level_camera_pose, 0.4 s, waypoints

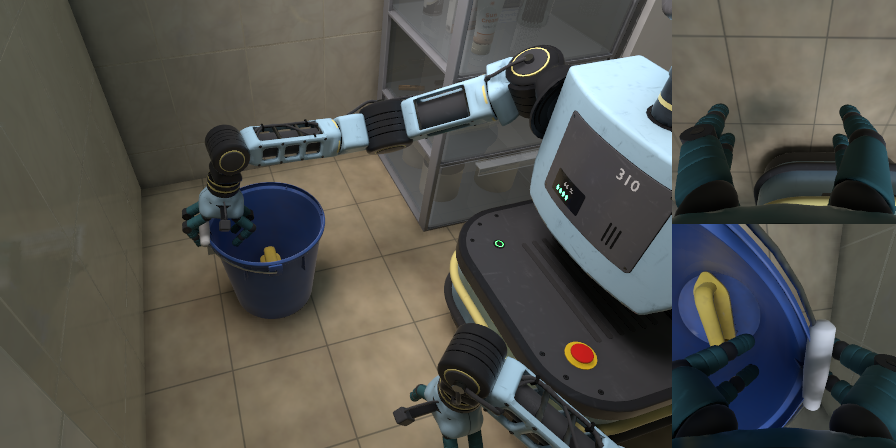R -241 712 659, -24 97 -6, -94 -25 -23, 54, tips 19 -35 118, 19 35 118, -19 36 118, -19 -35 118. L 167 746 285, 0 100 0, -29 0 96, 112, tips 19 66 131, 19 -66 131, -19 -66 131, -19 66 131. Camera 912, 0 71 70, 100 0 0
R440678415476597494406475477054t500500500i500500500m500500500r500500500 L542687321500600500471500596112t500500500i500500500m500500500r500500500

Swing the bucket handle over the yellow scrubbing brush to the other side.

R447660413487599499402487488054i500499500 L542686321
